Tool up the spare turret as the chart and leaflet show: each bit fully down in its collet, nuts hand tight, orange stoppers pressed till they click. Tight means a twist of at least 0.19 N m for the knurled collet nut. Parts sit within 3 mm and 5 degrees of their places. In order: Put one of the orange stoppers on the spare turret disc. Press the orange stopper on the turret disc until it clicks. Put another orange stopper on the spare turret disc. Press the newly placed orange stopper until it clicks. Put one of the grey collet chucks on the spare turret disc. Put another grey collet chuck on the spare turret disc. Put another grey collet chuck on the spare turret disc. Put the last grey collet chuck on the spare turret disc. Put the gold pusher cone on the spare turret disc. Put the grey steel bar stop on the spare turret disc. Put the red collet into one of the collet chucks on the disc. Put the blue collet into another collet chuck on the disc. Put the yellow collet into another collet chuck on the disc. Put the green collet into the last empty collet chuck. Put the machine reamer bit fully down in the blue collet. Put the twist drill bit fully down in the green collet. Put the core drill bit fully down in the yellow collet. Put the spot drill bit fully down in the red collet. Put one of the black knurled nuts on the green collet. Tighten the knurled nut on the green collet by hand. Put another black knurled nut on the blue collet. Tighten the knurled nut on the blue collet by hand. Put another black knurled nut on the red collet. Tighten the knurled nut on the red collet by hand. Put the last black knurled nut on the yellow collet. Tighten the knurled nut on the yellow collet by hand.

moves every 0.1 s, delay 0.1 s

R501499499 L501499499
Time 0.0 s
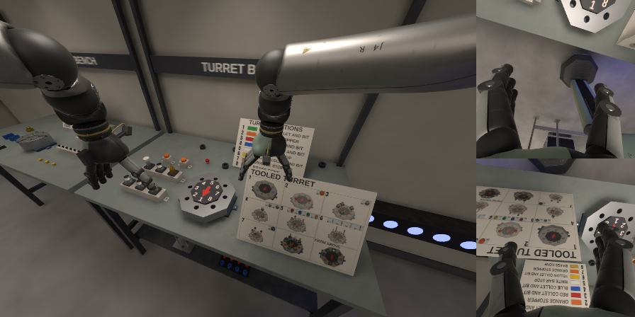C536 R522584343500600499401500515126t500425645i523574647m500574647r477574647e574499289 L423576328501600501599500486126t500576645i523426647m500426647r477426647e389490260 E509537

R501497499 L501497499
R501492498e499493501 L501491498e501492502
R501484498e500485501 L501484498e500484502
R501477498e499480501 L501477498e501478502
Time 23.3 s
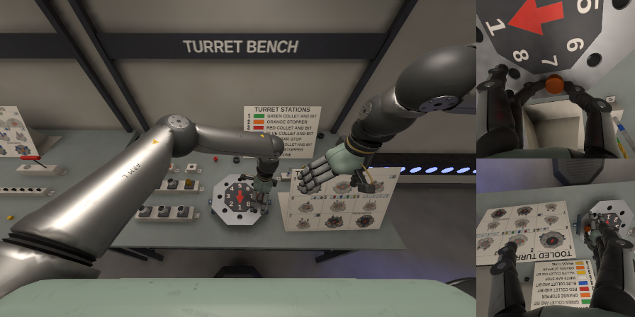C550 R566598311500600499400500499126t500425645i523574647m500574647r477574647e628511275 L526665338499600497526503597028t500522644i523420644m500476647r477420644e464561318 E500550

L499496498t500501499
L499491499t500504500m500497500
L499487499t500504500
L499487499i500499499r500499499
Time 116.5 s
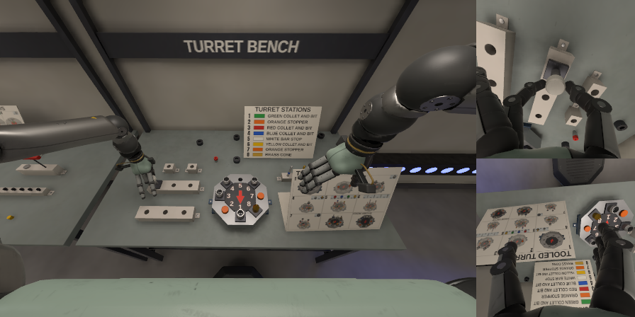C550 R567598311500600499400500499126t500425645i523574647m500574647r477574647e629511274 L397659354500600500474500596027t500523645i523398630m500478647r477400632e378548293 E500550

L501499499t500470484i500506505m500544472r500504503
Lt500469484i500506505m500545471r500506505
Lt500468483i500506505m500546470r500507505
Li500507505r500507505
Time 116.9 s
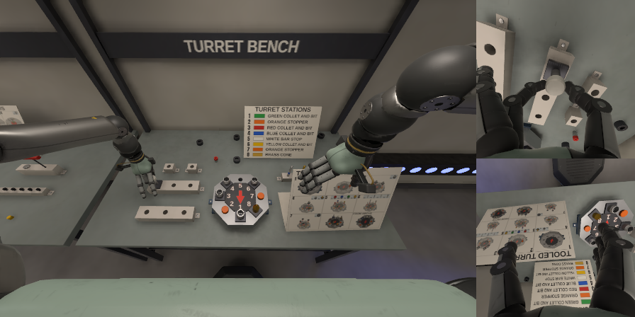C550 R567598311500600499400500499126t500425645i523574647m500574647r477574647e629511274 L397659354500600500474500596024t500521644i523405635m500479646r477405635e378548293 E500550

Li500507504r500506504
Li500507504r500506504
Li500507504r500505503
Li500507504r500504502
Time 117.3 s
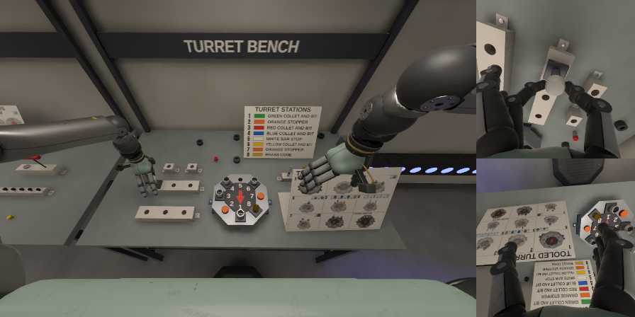C550 R567598311500600499400500499126t500425645i523574647m500574647r477574647e629511274 L397659354500600500474500596024t500521644i523413640m500479646r477412641e378548293 E500550

Li500507504
L501497499r500503501
Li500504501r500504502
hold
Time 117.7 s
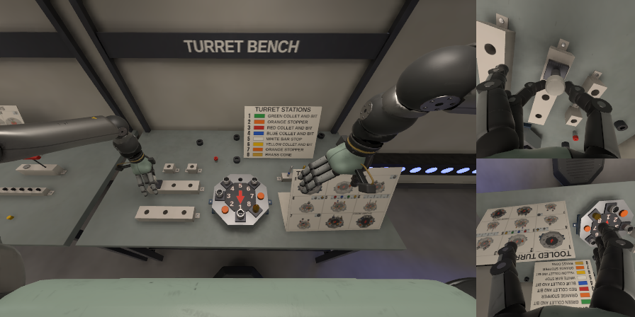C550 R567598311500600499400500499126t500425645i523574647m500574647r477574647e629511274 L397659354500600500474500596024t500521644i523420645m500479646r477417643e378548293 E500550

L500497499i500501500r500504502
hold
L500496499
L501487499
L501476499
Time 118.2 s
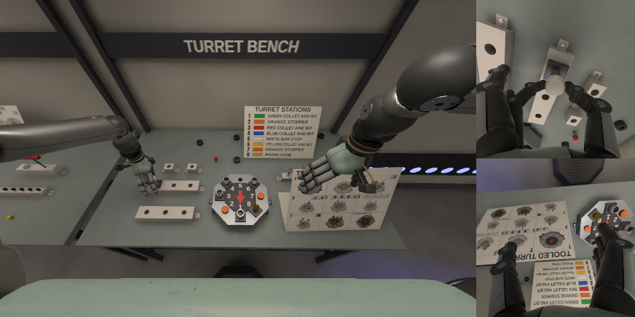C550 R567598311500600499400500499126t500425645i523574647m500574647r477574647e629511274 L397658354500600500474500596024t500521644i523422645m500479646r477421645e378547293 E500550

L501462499
L502451499
L508446499
L517449499e506475502
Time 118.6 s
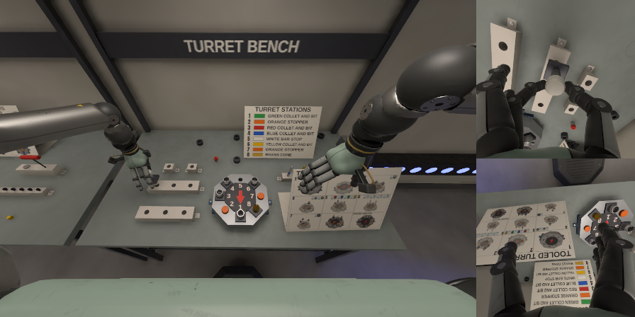C550 R567598311500600499400500499126t500425645i523574647m500574647r477574647e629511274 L398641354500600501473500596024t500521644i523422645m500479646r477421645e376540289 E500550

L531457501500500501500e512479509
L543469502e518484516
L551481502e522488520
L554488502e528485523
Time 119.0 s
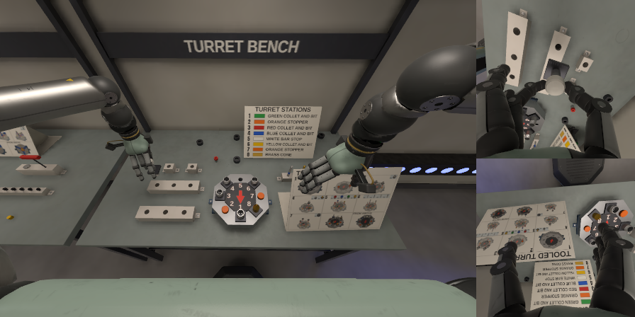C550 R567598311500600499400500499126t500425645i523574647m500574647r477574647e629511274 L412626355500600501473499596024t500521644i523422645m500479646r477421645e382532294 E500550

L554494501e530489524
L554496500e531495524
L555499500e532500524
L555498501e535501524
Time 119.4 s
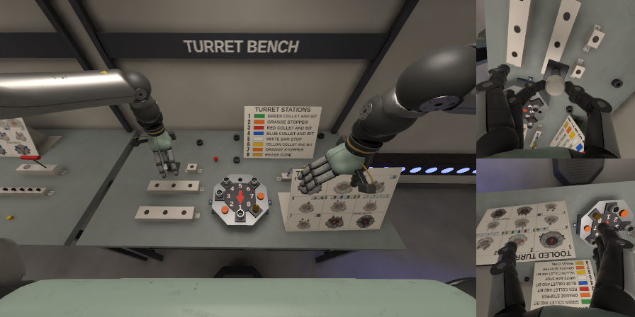C550 R567598311500600499400500499126t500425645i523574647m500574647r477574647e629511274 L435624357499600500473500596024t500521644i523422645m500479646r477421645e394529303 E500550

L554498501e537499522
L554498501e541498521
L554498501e544493518
L554498501e545494516
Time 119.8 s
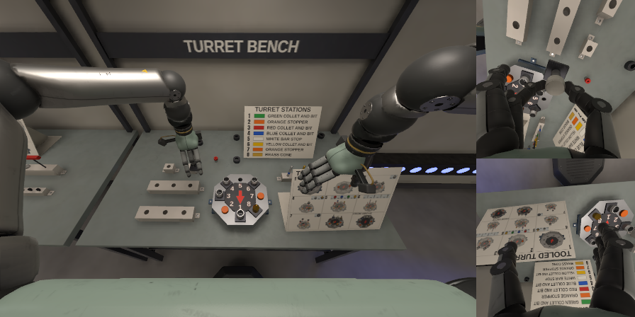C550 R567598311500600499400500499126t500425645i523574647m500574647r477574647e628511274 L459624358499600500473500596024t500521644i523422645m500479646r477421645e410527312 E500550

L553498501e545498514
L554499501
L553503501
L551508501
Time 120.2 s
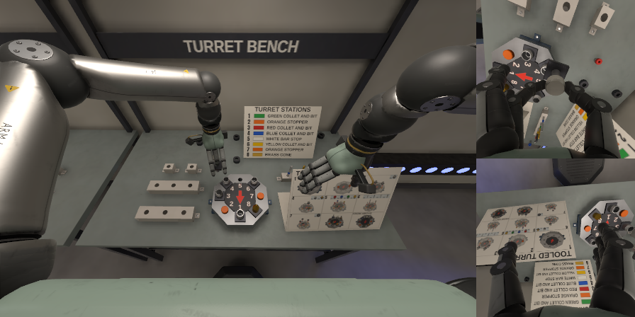C550 R567598311500600499400500499126t500425645i523574647m500574647r477574647e628511274 L480625359499600500473500596024t500521644i523422645m500479646r477421645e425527317 E500550

L546518501
L540528500
L524532499
L510529499
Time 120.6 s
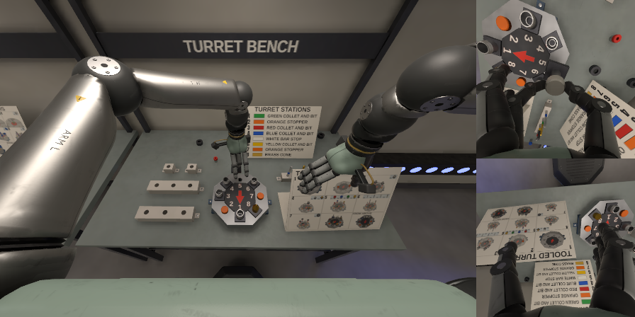C550 R567598311500600499400500499126t500425645i523574647m500574647r477574647e628511274 L500633360499600500473500596024t500521644i523422645m500479646r477421645e444535320 E500550

L501517499
hold
L498498499
hold
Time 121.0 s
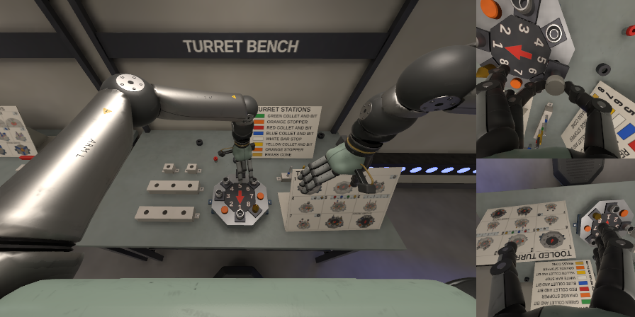C550 R567598311500600499400500499126t500425645i523574647m500574647r477574647e628511274 L503642360500600500473500596024t500521644i523422645m500479646r477421645e448540321 E500550

hold
hold
L498498499
L497498499
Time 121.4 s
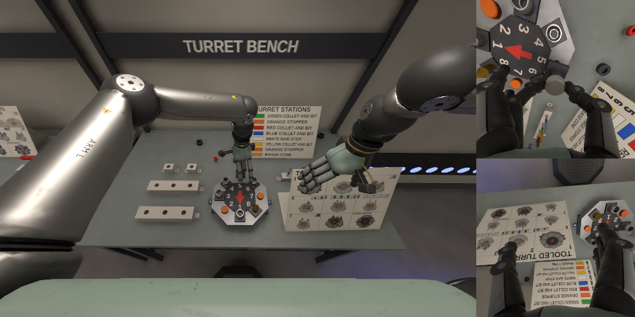C550 R567598311500600499400500499126t500425645i523574647m500574647r477574647e628511274 L503642361500600500473500596024t500521644i523422645m500479646r477421645e447540321 E500550

hold
hold
hold
L499498498
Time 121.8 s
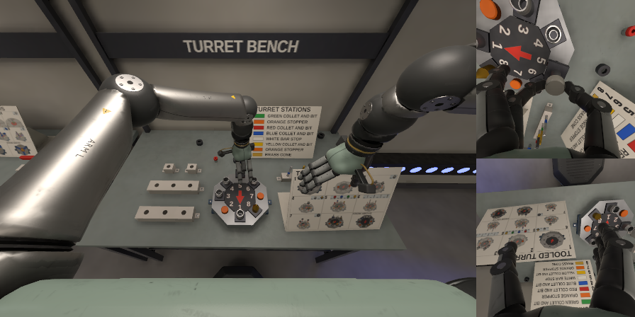C550 R567598311500600499400500499126t500425645i523574647m500574647r477574647e628511274 L503642361500600500473500596024t500521644i523422645m500479646r477421645e447540321 E500550

L499500498
L498501499499501500500
L498502499
L499502499499501500500
L499503498
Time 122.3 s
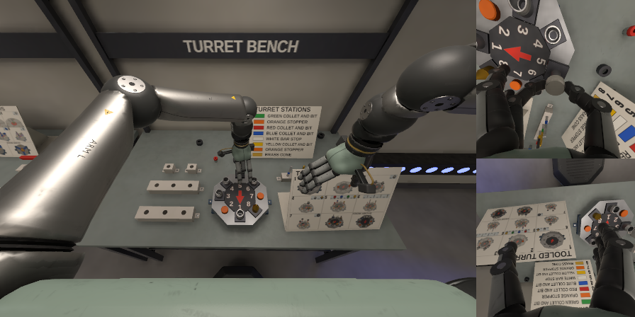C550 R567598311500600499400500499126t500425645i523574647m500574647r477574647e628511274 L503643361499600499474501597024t500521644i523422645m500479646r477421645e448541321 E500550

L499503498
L499503498
L499503498
L499503499
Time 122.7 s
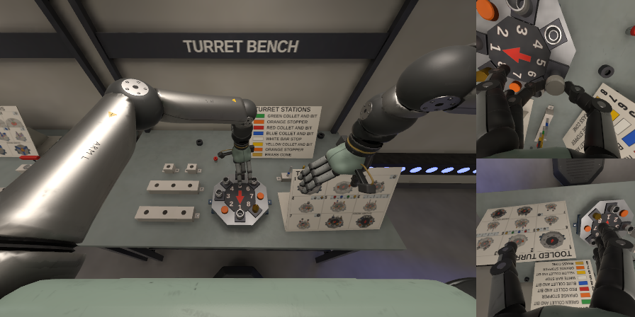C550 R567598311500600499400500499126t500425645i523574647m500574647r477574647e628511274 L503646360499600498475501597024t500521644i523422645m500479646r477421645e448543321 E500550

L499503499
L499503498
L499503498
L499503499
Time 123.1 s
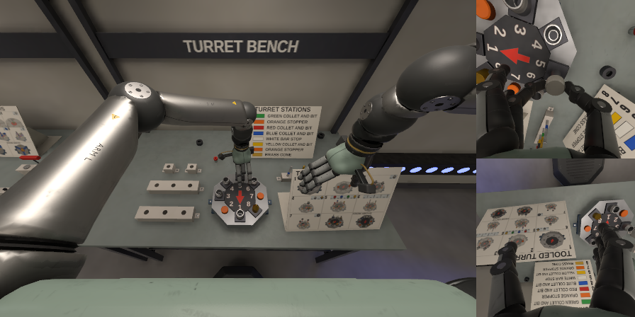C550 R567598311500600499400500499126t500425645i523574647m500574647r477574647e628511274 L503648360499600498475501597024t500521644i523422645m500479646r477421645e449544321 E500550

L499503499
L499503498
L498503498
L498503499
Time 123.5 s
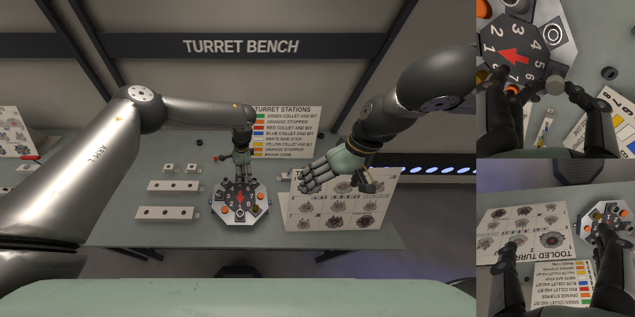C550 R567598311500600499400500499126t500425645i523574647m500574647r477574647e628511274 L503650360499600499475501597024t500521644i523422645m500479646r477421645e449546321 E500550

L499503499
L499503498
L499503498
L499504498
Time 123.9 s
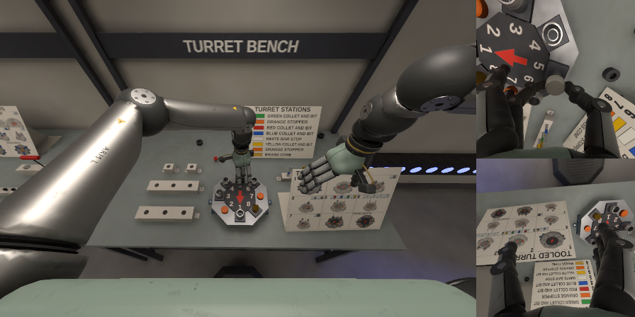C550 R567598311500600499400500499126t500425645i523574647m500574647r477574647e628511274 L503653361499600499475501597024t500521644i523422645m500479646r477421645e449548321 E500550

L499503499
L499501499
hold
hold
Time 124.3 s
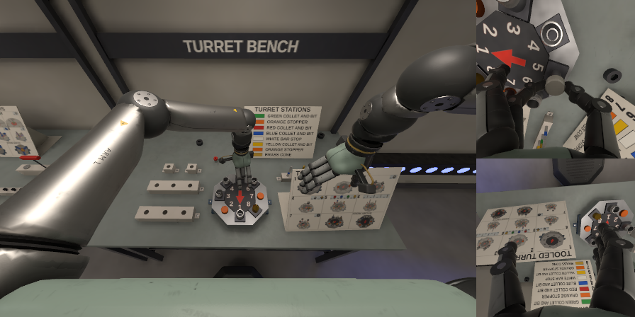C550 R567598311500600499400500499126t500425645i523574647m500574647r477574647e628511274 L503654361499600499475501597024t500521644i523422645m500479646r477421645e450549321 E500550

L499498499
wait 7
L499500498t500477491m500536482r500501500
Lt500493498m500512497
Lt500501500m500500501r500499500
Lm500499500r500499500
L499501498500501500500t500500499
Lt500500499m500500499
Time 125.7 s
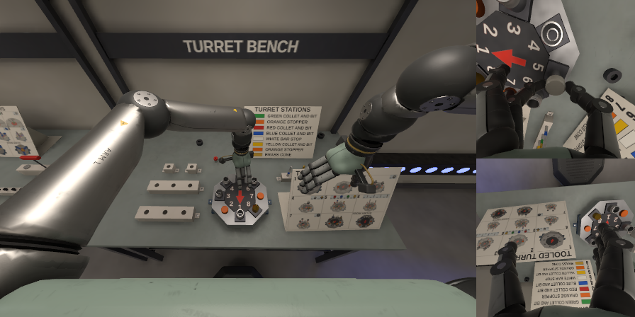C550 R567598311500600499400500499126t500425645i523574647m500574647r477574647e628511274 L503654361499600499475501597029t500524644i523422645m500477647r477421645e450549321 E500550

Lt500502500m500498500
Lt500506500i500491495m500494500r500491495
Lt500507501i500483491r500486492
Lr500486492
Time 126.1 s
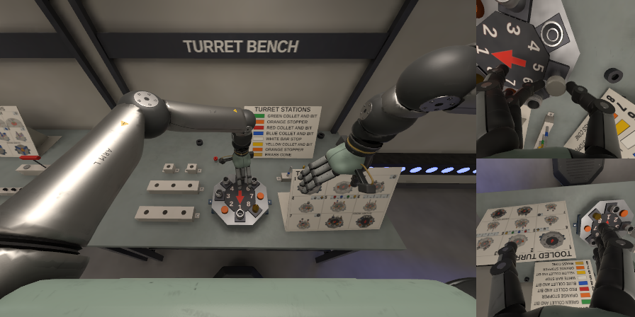C550 R567598311500600499400500499126t500425645i523574647m500574647r477574647e628511274 L503654361499600498476501597036t500527644i523418643m500474646r477416643e450549321 E500550

L498496499t500503501i500488492r500487491
L497483501500498499500i500491493r500491493
L494470505501495498500i500493494
L484475515501490496500i500495496r500496496
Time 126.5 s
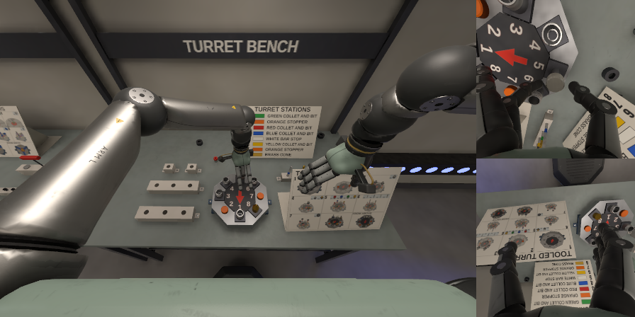C550 R567598311500600499400500499126t500425645i523574647m500574647r477574647e628511274 L502650361500600499474501596042t500531645i523401632m500471646r477402633e449547321 E500550

L474487525502486495500r500496496
L470497531503483494500i500497497
L469502532503482494500i500498498r500498498
L469506532504482494500
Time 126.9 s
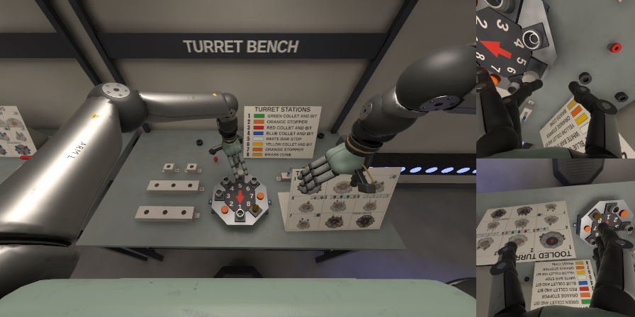C550 R567598311500600499400500499126t500425645i523574647m500574647r477574647e628511274 L492645373508600503453501588042t500531645i523398630m500471646r477402633e438545322 E500550

L470507531505483494500i500498498
L471508530505483494500r500498498
L471511530505482495500
L472516528505483496500
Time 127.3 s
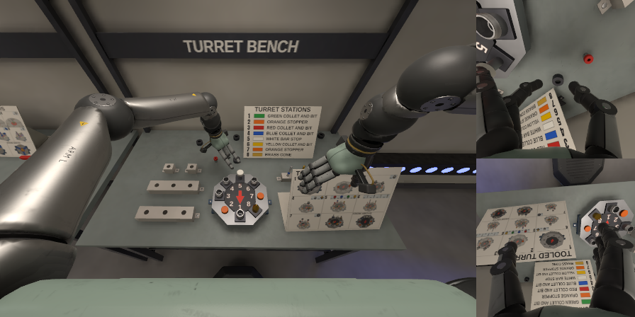C550 R567598311500600499400500499126t500425645i523574647m500574647r477574647e628511274 L479648387514598512432501573042t500531645i523399631m500471646r477404635e429550321 E500550

L474520527506483496500
L477527523506483496500r500495496
L482533518507483496500
L489534510506485497500
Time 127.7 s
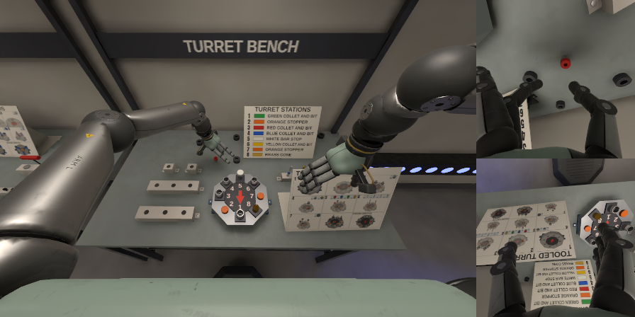C550 R567598311500600499400500499126t500425645i523574647m500574647r477574647e628511274 L468661399515596525414500551042t500531645i523399631m500471646r477402633e426562319 E500550

L494532504505488498500r500496496
L498519500503493499500r500497497
Lr500497497
L500498499501500500500r500497498
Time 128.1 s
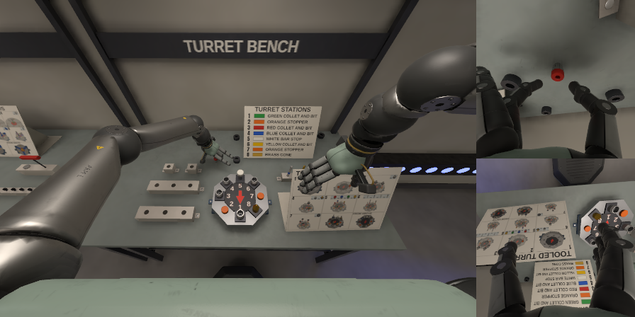C550 R567598311500600499400500499126t500425645i523574647m500574647r477574647e628511274 L466670401514594531408500540042t500531645i523399631m500471646r477401632e426569318 E500550

hold
L499500499t500498500i500498498m500502500r500497497
L498506500m500501500
L498512501t500491498i500500499m500512497r500501501
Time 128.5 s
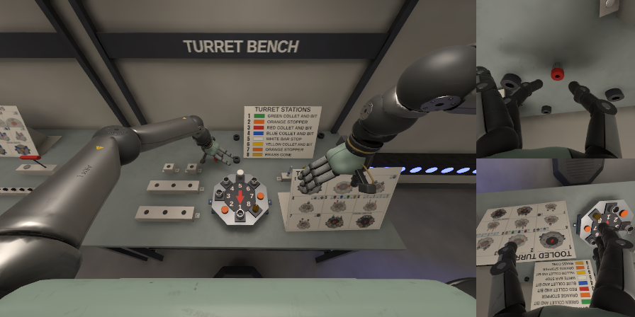C550 R567598311500600499400500499126t500425645i523574647m500574647r477574647e628511274 L466670401514594531408500540041t500530645i523399631m500472646r477398630e426569318 E500550

L498514500500499500500t500498500i500498498m500501500r500499499
L500512499t500495499m500505499r500499500
L499507498t500501500m500497501
Lm500498501
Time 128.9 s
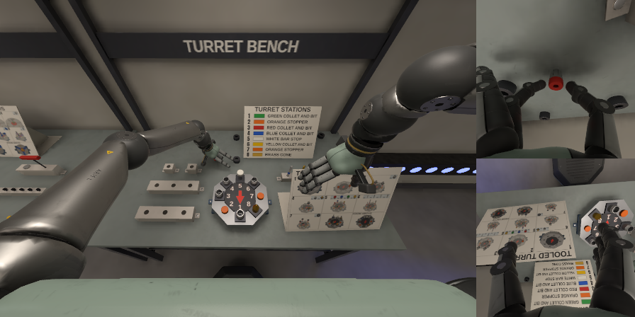C550 R567598311500600499400500499126t500425645i523574647m500574647r477574647e628511274 L466676402513594531408500540031t500526644i523401632m500477646r477397629e429573318 E500550

L499499498501500500500i500496496
Lr500499499
hold
Lt500499500i500497497m500502500r500499499
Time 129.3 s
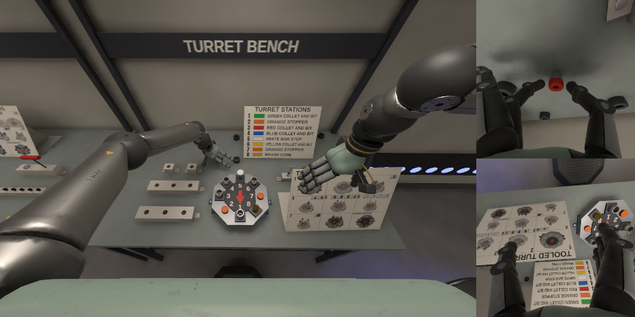C550 R567598311500600499400500499126t500425645i523574647m500574647r477574647e628511274 L466676402513594532408499540034t500527644i523401632m500475647r477398630e429573317 E500550

Lt500496500m500505500
Lt500492500m500508500
Lt500491500m500505500
Lt500496500m500505500
Lt500501500m500501499
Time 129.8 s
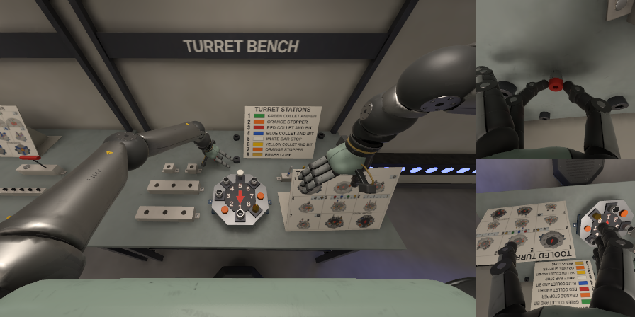C550 R567598311500600499400500499126t500425645i523574647m500574647r477574647e628511274 L466676402513594532408499540022t500520645i523401633m500481647r477399631e429573317 E500550

Lt500490496i500498498m500520492r500500499
Lt500477489i500501501m500536480r500503502
Lt500468483i500504503m500544471r500506504
Li500505504m500542472r500505504
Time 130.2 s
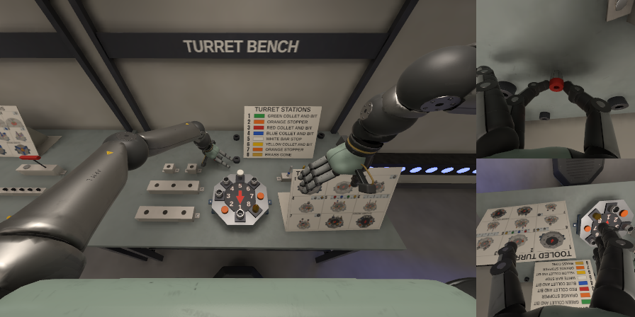C550 R567598311500600499400500499126t500425645i523574647m500574647r477574647e628511274 L466676402513594532408499540018t500520644i523403634m500485645r477404635e429573317 E500550

Li500506504r500503503
Li500506504r500502501
Li500505503r500502501
L499497499i500506503r500504502
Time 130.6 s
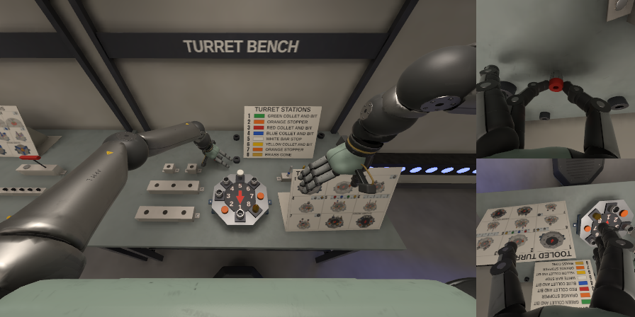C550 R567598311500600499400500499126t500425645i523574647m500574647r477574647e628511274 L466676402513594532408499540017t500519644i523411639m500484645r477410639e429573317 E500550

L499488499500501500500i500506503r500505503e499491501
L499476497500503499500i500506503r500506503e491482504
L500464490500506499500t500471485i500506503m500542473r500505503
L502456480500510500500
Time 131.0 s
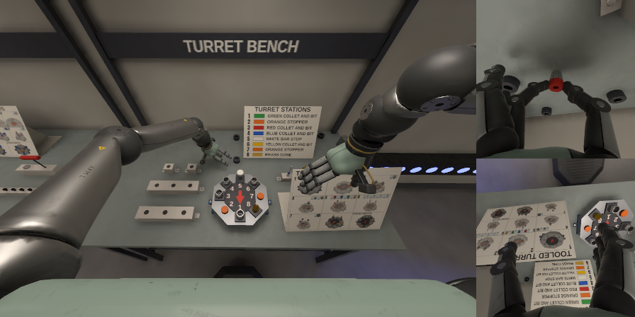C550 R567598311500600499400500499126t500425645i523574647m500574647r477574647e628511274 L466670401515594531409500542017t500519644i523417643m500484645r477416642e426569318 E500550

L504457469500512500500i500504502r500504502
L505463459500513500500r500502501
L507473452499513500500
L508478450499513500500
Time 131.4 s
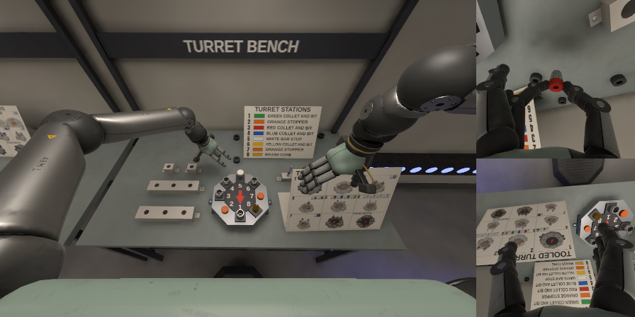C550 R567598311500600499400500499126t500425645i523574647m500574647r477574647e629511274 L469652384520594528420499560017t500519644i523421645m500484645r477419644e407554314 E500550

L508483448499513500500e476486489
L509485446499513499500e478489490
L509487446499513499500e480492489
Re499498502 L509487446499513500500e484492490
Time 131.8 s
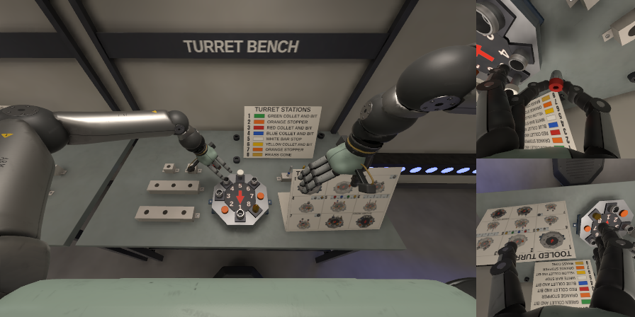C550 R567598311500600499400500499126t500425645i523574647m500574647r477574647e628511274 L473646364525594524431500572017t500519644i523422645m500484645r477419644e398550310 E500550

L509490446499512500500e488493492
L508494448499512500500
L507503457500511500500
L505511470500508500500
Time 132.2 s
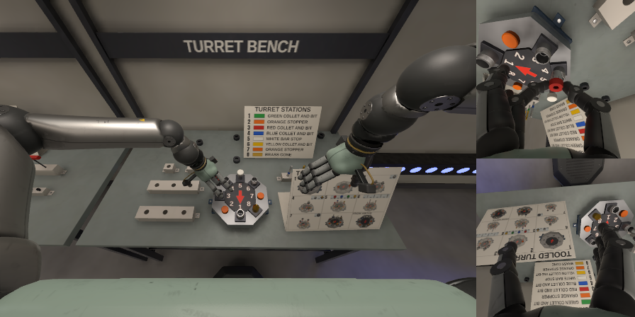C550 R567598311500600499400500499126t500425645i523574647m500574647r477574647e628511274 L477643342529594519445500584017t500519644i523422645m500484645r477419644e392547306 E500550

L502510484499504500500
L500503495
L500500499
hold
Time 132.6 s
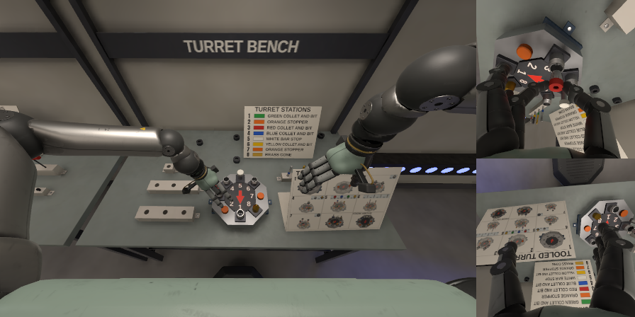C550 R567598311500600499400500499126t500425645i523574647m500574647r477574647e628511274 L478647337530594517450500586017t500519644i523422645m500484645r477419644e391550305 E500550

hold
hold
L500501499
L500503499499500500500
L500504499
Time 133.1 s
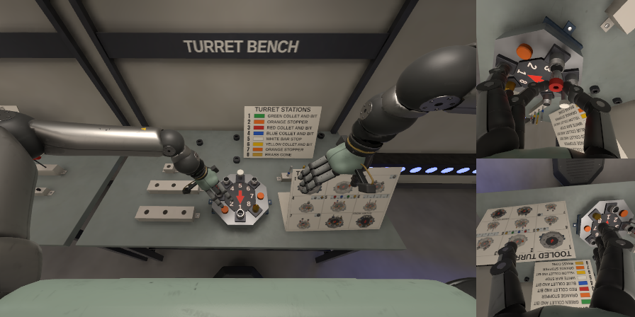C550 R567598311500600499400500499126t500425645i523574647m500574647r477574647e628511274 L479647337530594517450500586017t500519644i523422645m500484645r477419644e391550305 E500550

L500504499
L500505499
L500504499
L500504499
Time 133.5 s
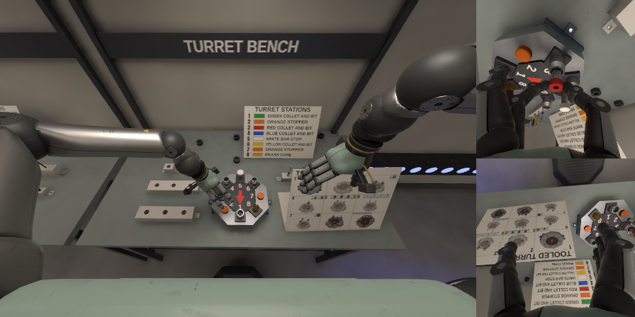C550 R567598311500600499400500499126t500425645i523574647m500574647r477574647e628511274 L479650337529594516450501586017t500519644i523422645m500484645r477419644e392552306 E500550

L500504499
L500504499
L500504499
L499504499
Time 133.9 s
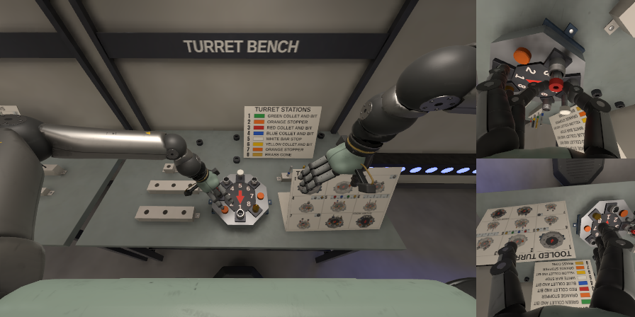C550 R567598311500600499400500499126t500425645i523574647m500574647r477574647e628511274 L479652337529594516450501586017t500519644i523422645m500484645r477419644e392553306 E500550

L499504499
L499504499500500501500
L500504499
L500504499500500500500
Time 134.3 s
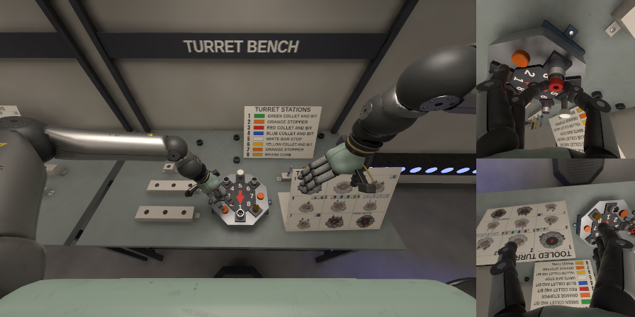C550 R567598311500600499400500499126t500425645i523574647m500574647r477574647e628511274 L479654337529594516450501586017t500519644i523422645m500484645r477419644e393554306 E500550

L499504499
L499503499
hold
hold
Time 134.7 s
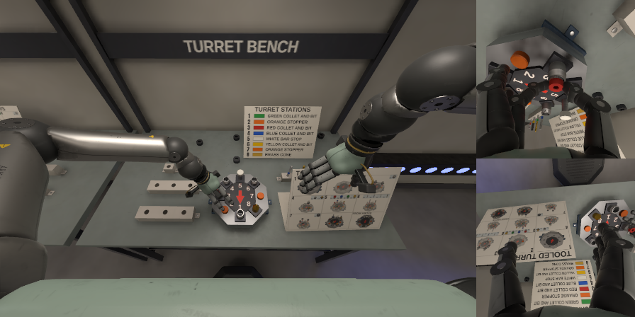C550 R567598311500600499400500499126t500425645i523574647m500574647r477574647e628511275 L479655337529594516450501586017t500519644i523422645m500484645r477419644e393555307 E500550

L499501499
hold
L500499499
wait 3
L499500499t500481492m500528487
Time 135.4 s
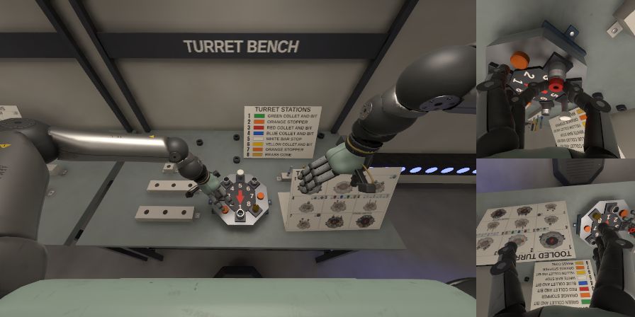C550 R567598311500600499400500499126t500425645i523574647m500574647r477574647e628511274 L479655337529594516450501586017t500519644i523422645m500484646r477419644e393555306 E500550

L499501499500501500500t500497499m500505499
Lt500501500m500500501
Lm500500499
Lt500501500m500500499
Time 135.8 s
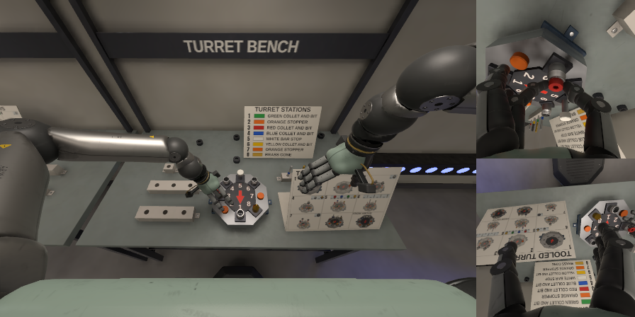C550 R567598311500600499400500499126t500425645i523574647m500574647r477574647e628511274 L479656337529594515451501587021t500521644i523422645m500482647r477419644e393555306 E500550

Lm500500499
Lt500504500m500497500
Lt500506500i500489494m500493500r500490494
Lt500508500i500486492m500493500r500487492
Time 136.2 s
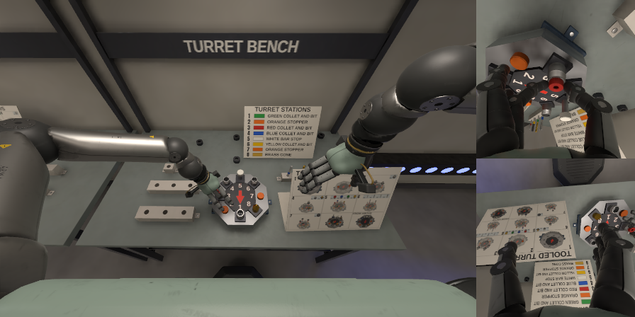C550 R567598311500600499400500499126t500425645i523574647m500574647r477574647e628511274 L479656337529594515450501587024t500522644i523422645m500481646r477419644e393555306 E500550

Lt500504501i500486492r500487491
L499497499t500501501i500487491r500488491
L496484500i500489492r500490493
L491472501
